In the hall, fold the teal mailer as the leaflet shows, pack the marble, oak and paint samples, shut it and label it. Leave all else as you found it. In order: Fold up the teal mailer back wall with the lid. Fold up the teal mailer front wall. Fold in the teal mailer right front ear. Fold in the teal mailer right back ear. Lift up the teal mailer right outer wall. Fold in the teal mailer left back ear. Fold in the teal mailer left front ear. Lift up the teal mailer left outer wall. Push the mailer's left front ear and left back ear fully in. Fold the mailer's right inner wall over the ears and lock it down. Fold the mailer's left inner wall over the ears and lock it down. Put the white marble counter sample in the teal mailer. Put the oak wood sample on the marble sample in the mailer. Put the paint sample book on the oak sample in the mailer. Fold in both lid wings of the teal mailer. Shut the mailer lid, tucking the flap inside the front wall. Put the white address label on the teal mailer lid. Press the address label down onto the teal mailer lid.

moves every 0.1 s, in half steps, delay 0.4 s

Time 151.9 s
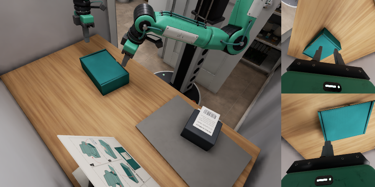C551 R440620424498598481560486421000e491579514 L489616387469595508471499404040e597586393

hold
hold
R502496502
hold
hold
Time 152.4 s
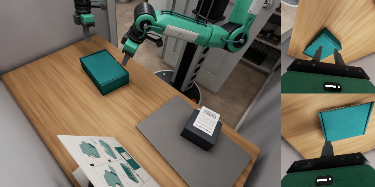C551 R441620425498598481561486422000e491578514 L489616387468595508471499404040e597585395

hold
hold
L527498492509482511500
L555498483518464522500
L570500478521458528500
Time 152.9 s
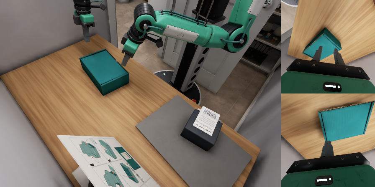C551 R441620424498598481561486422000e491578513 L489616387468595508471499404040e597585395

L568498476521458528500
L564498476521458528500
L562500476523456528500
L562500478523456528500e577508577
L562500478521458528500e570504582
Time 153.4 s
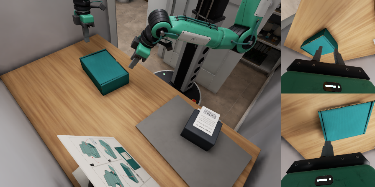C551 R441620424498598481561486422000e491578514 L497616384454588510491506401040e612589400

L564498478521458528500
L564498476521456528500
L562498476521456528500
L562500476520458526500
L564500476520458526500
